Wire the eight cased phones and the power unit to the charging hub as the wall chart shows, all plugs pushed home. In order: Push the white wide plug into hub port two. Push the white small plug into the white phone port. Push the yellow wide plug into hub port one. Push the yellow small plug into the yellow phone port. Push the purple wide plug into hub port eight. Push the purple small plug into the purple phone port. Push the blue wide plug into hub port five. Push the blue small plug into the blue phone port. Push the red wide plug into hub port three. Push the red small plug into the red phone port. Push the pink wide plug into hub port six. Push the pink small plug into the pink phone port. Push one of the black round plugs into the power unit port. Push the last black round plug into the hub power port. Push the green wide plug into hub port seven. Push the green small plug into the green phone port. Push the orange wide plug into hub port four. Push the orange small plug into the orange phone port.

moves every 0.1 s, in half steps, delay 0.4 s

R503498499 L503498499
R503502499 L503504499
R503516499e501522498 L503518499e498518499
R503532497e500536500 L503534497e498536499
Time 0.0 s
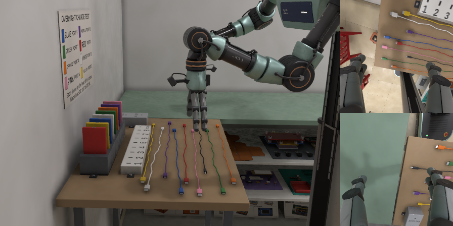C516 R536603706500600500516500401126t500425646i512574647m488574647e608512717 L519581519500600500484500599126t500575645i512426647m488426647e594548531

R503540497e499542502 L503540497e498544499
R501530498e497534501 L501530498e496536499
R503518499e498522499 L501518498e498522499
hold
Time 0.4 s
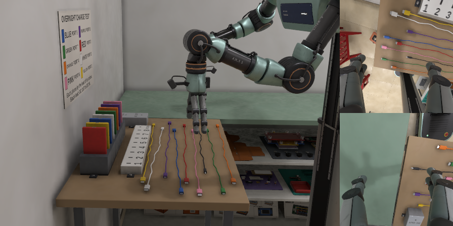C516 R536606706500600500516500401126t500425646i512574647m488574647e608514717 L519585519500600500484500599126t500575645i512426647m488426647e594549531

R503496499
hold
hold
hold
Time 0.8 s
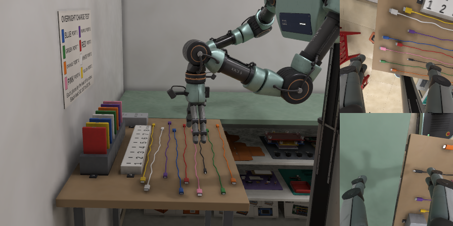C516 R536613706500600500516500401126t500425646i512574647m488574647e608521717 L519590519500600500484500599126t500575645i512426647m488426647e594557531

B502503494
B508510479
B516518462
B521523451
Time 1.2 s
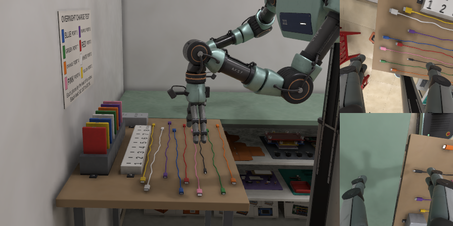C516 R536612706500600500516500401126t500425646i512574647m488574647e608521717 L519590519500600500484500599126t500575645i512426647m488426647e594557531

B521523450
B516518459
B509511476
hold
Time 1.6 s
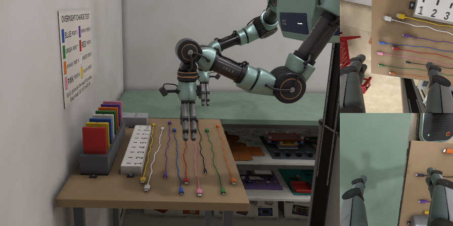C516 R542612709500600500508500400126t500425646i512574647m488574647e613522714 L511590524500600500492500600126t500575645i512426647m488426647e588557529

hold
hold
hold
hold
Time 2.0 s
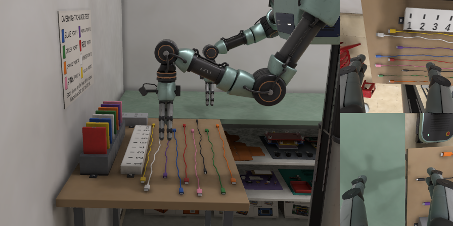C516 R548612708500600500498500400126t500425646i512574647m488574647e622521708 L498591528500600500502500600126t500575645i512426647m488426647e575557527

hold
hold
hold
hold
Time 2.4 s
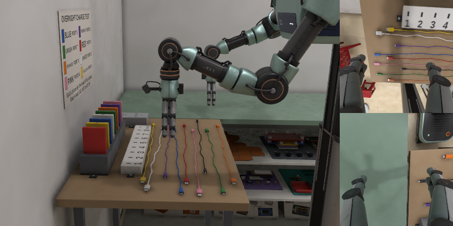C516 R550612710500600500498500400126t500425646i512574647m488574647e623521708 L500590530500600500502500600126t500575645i512426647m488426647e575557527

hold
hold
hold
hold
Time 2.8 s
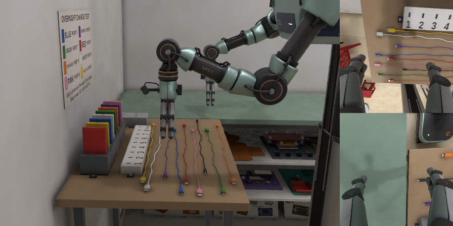C516 R549612710500600500498500400126t500425646i512574647m488574647e622521708 L499590529500600500502500600126t500575645i512426647m488426647e575557527

hold
hold
hold
hold
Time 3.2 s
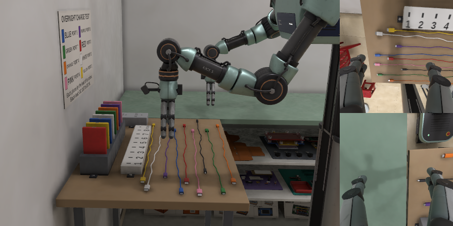C516 R549612710500600500498500400126t500425646i512574647m488574647e622522708 L499590529500600500502500600126t500575645i512426647m488426647e575557527

hold
hold
hold
hold
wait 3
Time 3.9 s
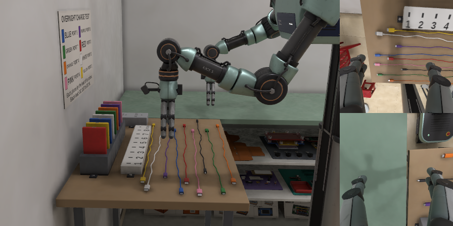C516 R549612710500600500498500400126t500425646i512574647m488574647e622521708 L499590529500600500502500600126t500575645i512426647m488426647e575557527

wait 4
R492500486497506501500t500508500i500492500m500492500 L500500494500506500500t500492500i500509500m500509500
R482504474492514503500t500512500i500488500m500488500 L495502490500514500500t500488500i500512500m500512500
R470508461486522503500t500511500i500489500m500489500 L491504486500522500500t500489500i500511500m500511500
R461512452483528504500t500509499i500490499m500490499 L489506483500528500500t500491500i500511500m500511500
R455512444483530504500t500507500i500489500m500489500 L489508483500532500500t500493500i500511500m500511500
R456510442481530504500t500506500i500489500m500489500 L489508483500530500500t500494500i500511500m500511500
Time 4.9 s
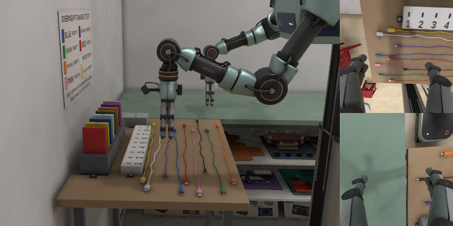C516 R548613708499600498495498400122t500430646i512569647m488569647e622523707 L499591528500600500505500600122t500570646i512431647m488431647e575557527

R453506434480526503500t500506500i500488500m500488500 L489506483500530500500t500494500i500511500m500511500
R445502425478524502500t500507500i500489500m500489500 L488506482499532502500t500494499i500511496m500511496
R441500419478522500500t500507500i500489500m500489500 L488508480500532500500t500493499i500511492m500511492
R440498417478522500500t500508500i500488500m500488500 L488508480500530500500t500492500i500513486m500513486
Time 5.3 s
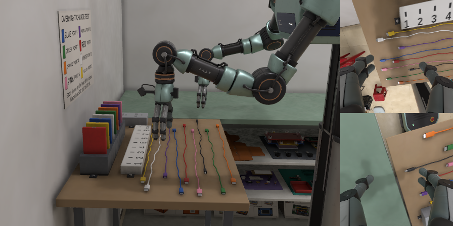C516 R539616698495599486475486404096t500442646i512555647m488555647e619535700 L496592525500600499526501597096t500558646i512446647m488446647e573556524

R445494416478518500500t500509500i500488500m500488500 L488506482500530500500t500491497i500512487m500512487
R445488416479516498500t500509500i500488500m500488500 L489506483500530500500t500491494i500511492m500511492
R447480415479512498500t500509500i500488500m500488500 L490506481502530501500t500491490i500510497m500510497
R450474414479508498500t500511500i500487500m500487500 L491506479502530501500t500487487i500506499m500506499
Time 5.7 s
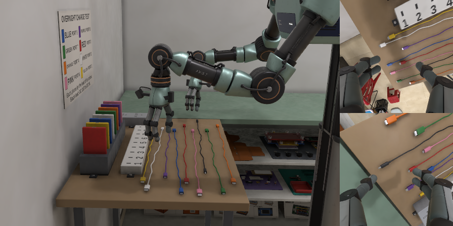C516 R526617681491595471458470414075t500449646i512541647m488541647e611546689 L493594522501600499548501588073t500551645i512461641m488461641e571555521

R452474415482508497500t500512500i500489500m500489500 L490506481500530500500t500489490i500506500m500506500
R450472414480508496500t500512500i500494500m500494500 L491506479500532500500t500492494i500505500m500505500
R452470415480506496500t500513500i500497500m500497500 L489508479500532500500t500494498i500505500m500505500
R454468415482506497500t500504499i500496499m500496499 L490512481500530500500t500495500
